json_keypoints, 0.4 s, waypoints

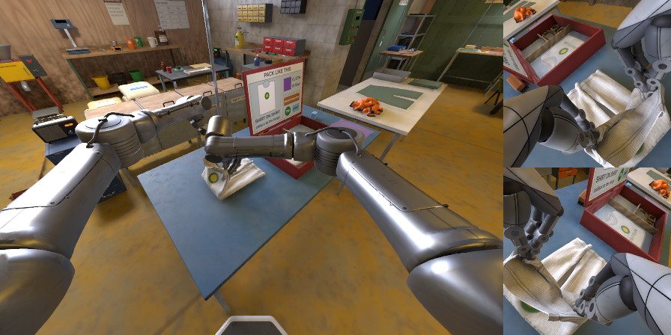R 678 106 151, -14 28 -95, 74 -61 -29, 0, tips 18 45 134, 25 52 135, 7 57 136, -11 52 131. L 785 191 150, -25 19 -95, -42 86 28, 0, tips 18 -48 134, 26 -53 135, 7 -58 136, -11 -52 131. Base. Head 0 42. Camera 142 0 647, 74 0 -67, 0 -100 0
{"right": {"points": [694.1, 71.9, 264.6, 670.4, 112.0, 153.6, 685.3, 99.9, 147.8], "thumb": [17.7, 45.4, 134.5], "index": [24.8, 51.7, 134.8], "middle": [7.1, 57.2, 136.3], "ring": [-10.9, 51.6, 131.5]}, "left": {"points": [815.0, 167.6, 264.3, 780.8, 199.2, 153.3, 789.2, 182.0, 147.6], "thumb": [18.1, -48.1, 134.4], "index": [26.4, -52.7, 135.3], "middle": [7.3, -57.9, 136.4], "ring": [-11.4, -51.5, 131.3]}, "base": [0.0, 0.0, 0.000], "head": [-0.002, 0.733]}

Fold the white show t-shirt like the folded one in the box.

{"right": {"points": [693.2, 72.8, 265.4, 669.7, 112.7, 154.2, 684.6, 100.6, 148.5], "thumb": [22.7, 84.3, 112.7], "index": [19.0, 31.7, 124.6], "middle": [5.7, 43.3, 129.5], "ring": [-10.9, 52.3, 131.5]}, "left": {"points": [814.1, 168.9, 265.0, 780.2, 200.3, 153.8, 788.6, 183.1, 148.2], "thumb": [22.9, -85.4, 112.6], "index": [18.5, -31.3, 124.6], "middle": [5.6, -43.1, 129.1], "ring": [-11.4, -52.2, 131.3]}, "base": [-0.2, 0.2, 0.001]}
